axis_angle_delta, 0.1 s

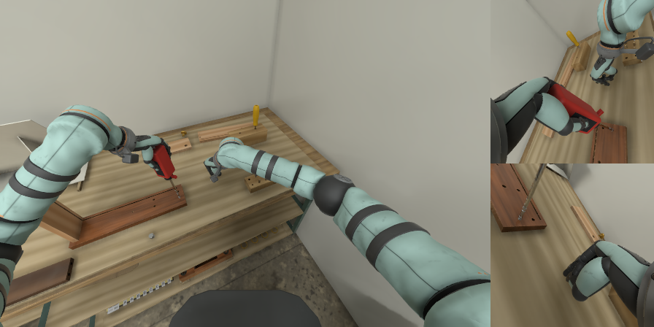R 539 123 73, 1 1 -100, 67 74 1, 0, tips 18 37 67, 15 41 105, 5 37 62. L 464 245 227, 0 -6 -100, -94 33 -2, 35, tips 14 -16 104, 15 -63 105, 2 -63 105. Base. Head 0 42. Camera 114 1 586, 69 0 -72, 0 -100 0

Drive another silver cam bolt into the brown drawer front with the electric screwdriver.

right position: 0.0 0.0 0.0; thumb: 0.0 0.1 0.0; index: 0.0 0.0 0.0; middle: 0.0 0.0 0.0
left position: 0.0 0.0 -0.3; rotation: -0.10 0.58 -0.81 0.3; gripper: 2.0; thumb: 0.3 -4.5 -2.3; index: 0.2 3.1 -1.2; middle: 0.2 1.4 -0.4
base: 0.0 0.0 0.0
